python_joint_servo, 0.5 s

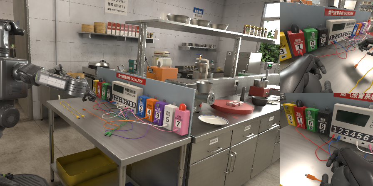R joints 34 81 -41 124 50 -45 83, 461 -298 86, 18 46 -87, 94 -35 0, 10, tips 17 29 106, 18 64 107, 6 43 74, -10 40 66, -21 39 60. L joints 65 4 -24 55 73 -86 -5, 581 -15 137, -47 -48 -74, -71 71 -1, 10, tips 17 -29 107, 17 -65 108, 6 -43 75, -10 -40 67, -22 -39 59. Torso joints 249. Base. Camera -810 -1364 526, 88 43 -21, 45 -89 6
right.servo_j([0.599, 1.416, -0.724, 2.159, 0.873, -0.786, 1.441])
right.gripper.move(0.010)
right.move_thumb(0.017, 0.029, 0.106)
right.move_index(0.018, 0.064, 0.107)
right.move_middle(0.006, 0.043, 0.074)
right.move_ring(-0.010, 0.040, 0.066)
right.move_little(-0.021, 0.039, 0.060)
left.servo_j([1.138, 0.068, -0.416, 0.955, 1.274, -1.504, -0.080])
left.gripper.move(0.010)
left.move_thumb(0.017, -0.029, 0.107)
left.move_index(0.017, -0.065, 0.108)
left.move_middle(0.006, -0.043, 0.075)
left.move_ring(-0.010, -0.040, 0.067)
left.move_little(-0.022, -0.039, 0.059)
torso.move(0.249)
base.move(0.000, 0.000, 0.000)

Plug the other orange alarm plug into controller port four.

right.servo_j([0.599, 1.416, -0.724, 2.157, 0.874, -0.787, 1.440])
right.move_index(0.018, 0.065, 0.108)
right.move_little(-0.022, 0.039, 0.060)
left.servo_j([1.140, 0.066, -0.417, 0.952, 1.274, -1.503, -0.081])
left.move_thumb(0.017, -0.030, 0.106)
left.move_middle(0.006, -0.044, 0.075)
left.move_little(-0.021, -0.039, 0.059)
base.move(-0.001, 0.013, 0.010)
